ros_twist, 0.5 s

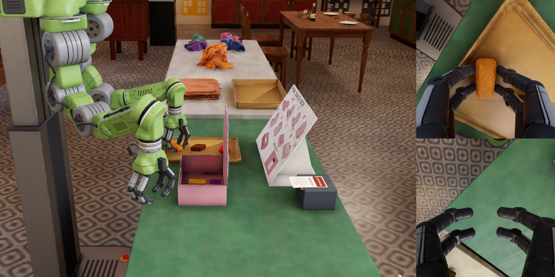R 366 -502 160, 0 0 -100, 64 76 0, 34, tips 18 -25 131, 18 25 130, -18 25 131, -18 -25 131. L 383 171 21, 0 0 -100, 78 62 0, 30, tips 19 23 146, 18 -23 146, -18 -24 146, -18 23 146. Base. Camera 515 -1589 797, 0 92 -39, 100 0 1

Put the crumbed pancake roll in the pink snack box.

right_twist: {linear: {x: 0.000, y: 0.000, z: 0.000}, angular: {x: 0.00, y: 0.00, z: 0.00}}
right_gripper: {position: 0.034}
right_thumb: {thumb_x: 0.000, thumb_y: 0.000, thumb_z: 0.000}
right_index: {index_x: 0.000, index_y: 0.000, index_z: 0.000}
right_middle: {middle_x: 0.000, middle_y: 0.000, middle_z: 0.000}
right_ring: {ring_x: 0.000, ring_y: 0.000, ring_z: 0.000}
left_twist: {linear: {x: -0.001, y: -0.001, z: 0.092}, angular: {x: 0.00, y: 0.00, z: 0.00}}
left_gripper: {position: 0.012}
left_thumb: {thumb_x: 0.000, thumb_y: -0.003, thumb_z: 0.000}
left_index: {index_x: 0.000, index_y: 0.000, index_z: 0.000}
left_middle: {middle_x: 0.000, middle_y: 0.001, middle_z: -0.002}
left_ring: {ring_x: 0.000, ring_y: 0.000, ring_z: 0.000}
cmd_vel: {linear: {x: 0.000, y: 0.000}, angular: {z: 0.000}}
